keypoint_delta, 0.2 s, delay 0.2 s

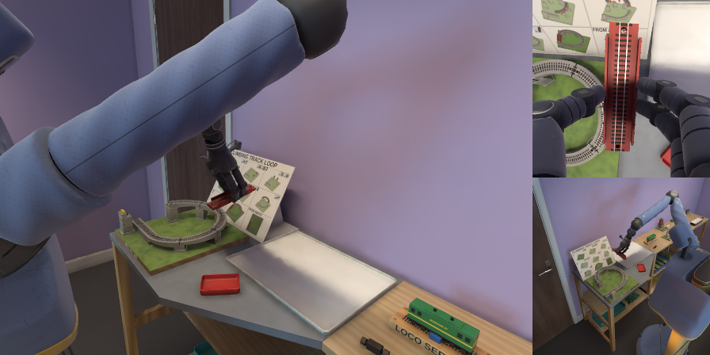R -108 352 994, 20 91 36, 66 15 -73, 37, tips 0 -31 176, 15 28 178, -15 28 178. Camera 566, 1 29 96, 100 -2 0

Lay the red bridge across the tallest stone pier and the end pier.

R407495545507508480487502501t500516495i500487496m500488497
